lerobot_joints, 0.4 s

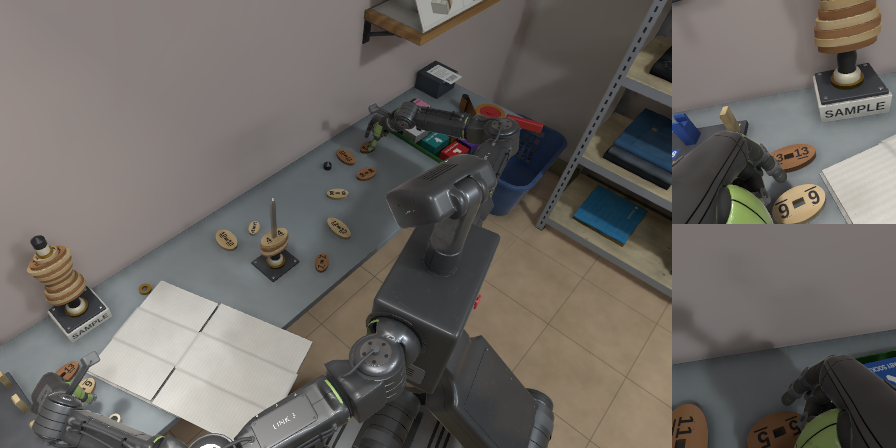R joints 57 97 -72 90 69 -40 71, 436 -628 39, 29 21 -93, 55 -83 -1, 37, tips 15 11 125, 15 82 126, 6 43 74, -10 41 65, -22 39 59. L joints 78 63 -79 56 111 -51 -7, 599 469 47, 3 -37 -93, -100 -6 -1, 33, tips 15 -13 124, 15 -80 126, 7 -43 74, -10 -40 66, -21 -39 59. Torso joints 293. Base. Camera -46 650 1123, 27 -61 -74, -88 -47 6
{"right_j1.pos": 57.3, "right_j2.pos": 96.7, "right_j3.pos": -71.5, "right_j4.pos": 89.9, "right_j5.pos": 69.2, "right_j6.pos": -39.9, "right_j7.pos": 71.0, "right_grip.pos": 38, "right_thumb_x.pos": 15.5, "right_thumb_y.pos": 11.0, "right_thumb_z.pos": 124.6, "right_index_x.pos": 15.0, "right_index_y.pos": 82.0, "right_index_z.pos": 125.6, "right_middle_x.pos": 6.3, "right_middle_y.pos": 43.4, "right_middle_z.pos": 73.9, "right_ring_x.pos": -10.1, "right_ring_y.pos": 41.2, "right_ring_z.pos": 64.7, "right_little_x.pos": -21.7, "right_little_y.pos": 38.5, "right_little_z.pos": 58.9, "left_j1.pos": 77.5, "left_j2.pos": 62.7, "left_j3.pos": -79.1, "left_j4.pos": 55.7, "left_j5.pos": 111.5, "left_j6.pos": -50.8, "left_j7.pos": -6.8, "left_grip.pos": 35, "left_thumb_x.pos": 14.7, "left_thumb_y.pos": -13.4, "left_thumb_z.pos": 124.1, "left_index_x.pos": 15.0, "left_index_y.pos": -80.4, "left_index_z.pos": 125.5, "left_middle_x.pos": 6.6, "left_middle_y.pos": -43.2, "left_middle_z.pos": 74.4, "left_ring_x.pos": -9.8, "left_ring_y.pos": -39.9, "left_ring_z.pos": 65.7, "left_little_x.pos": -21.5, "left_little_y.pos": -39.2, "left_little_z.pos": 59.5, "t1.pos": 292.9, "forward.pos": 0.0, "left.pos": 0.0, "turn_left.pos": 0.0}

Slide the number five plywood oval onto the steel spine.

{"right_j1.pos": 57.9, "right_j2.pos": 92.0, "right_j3.pos": -68.6, "right_j4.pos": 96.4, "right_j5.pos": 49.0, "right_j6.pos": -63.1, "right_j7.pos": 108.6, "right_grip.pos": 38, "right_thumb_x.pos": 15.6, "right_thumb_y.pos": 11.6, "right_thumb_z.pos": 124.6, "right_index_x.pos": 15.0, "right_index_y.pos": 81.5, "right_index_z.pos": 125.6, "right_middle_x.pos": 6.3, "right_middle_y.pos": 43.7, "right_middle_z.pos": 73.5, "right_ring_x.pos": -10.1, "right_ring_y.pos": 40.2, "right_ring_z.pos": 65.7, "right_little_x.pos": -21.3, "right_little_y.pos": 38.6, "right_little_z.pos": 58.6, "left_j1.pos": 77.5, "left_j2.pos": 62.6, "left_j3.pos": -79.1, "left_j4.pos": 55.6, "left_j5.pos": 111.5, "left_j6.pos": -50.8, "left_j7.pos": -6.8, "left_grip.pos": 35, "left_thumb_x.pos": 14.8, "left_thumb_y.pos": -12.7, "left_thumb_z.pos": 124.1, "left_index_x.pos": 15.0, "left_index_y.pos": -80.3, "left_index_z.pos": 125.6, "left_middle_x.pos": 6.6, "left_middle_y.pos": -43.2, "left_middle_z.pos": 74.5, "left_ring_x.pos": -9.9, "left_ring_y.pos": -39.9, "left_ring_z.pos": 65.7, "left_little_x.pos": -21.3, "left_little_y.pos": -39.2, "left_little_z.pos": 59.6, "t1.pos": 292.9, "forward.pos": 0.0, "left.pos": 0.1, "turn_left.pos": 0.0}
